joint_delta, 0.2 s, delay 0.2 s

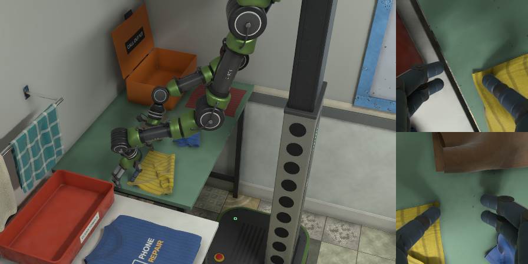R joints -34 18 54 28 -53 111, 484 75 23, 7 -16 -98, -4 -99 16, 49, tips 0 -36 146, 12 31 146, -12 31 146. L joints 22 10 65 21 -94 33, 493 347 25, 23 13 -97, -49 -84 -23, 47, tips 0 34 146, 12 -30 147, -12 -30 147. Torso joints 799. Base. Camera -278 1647 1401, 27 -75 -60, -94 -34 1

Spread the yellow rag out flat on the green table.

R494490538477480542493t500507500i500500500m500501500 L499498499492510499492t500492500m500500500 B500500500
